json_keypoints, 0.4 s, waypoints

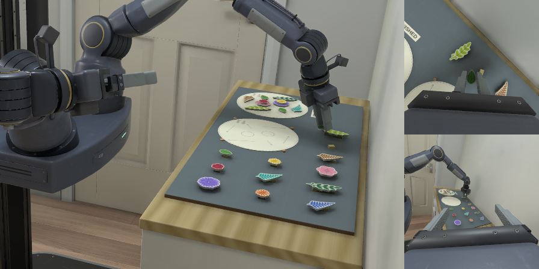R 353 -373 307, 51 86 -7, 81 -45 37, 110. L 670 221 68, 28 23 -93, 65 -76 0, 23. Base. Camera 724 -1320 653, -22 89 -39, 96 27 8
{"right": {"points": [291.9, -475.8, 314.7, 299.8, -343.5, 282.2, 405.3, -401.8, 330.9]}, "left": {"points": [636.8, 192.8, 179.8, 684.0, 204.7, 68.0, 656.3, 237.2, 68.0]}, "base": [0.0, 0.0, 0.000]}

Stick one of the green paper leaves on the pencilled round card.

{"right": {"points": [291.8, -475.7, 315.0, 299.8, -343.4, 282.2, 405.3, -401.6, 331.1]}, "left": {"points": [588.6, 190.4, 184.3, 625.9, 222.1, 72.7, 587.1, 239.1, 72.6]}}
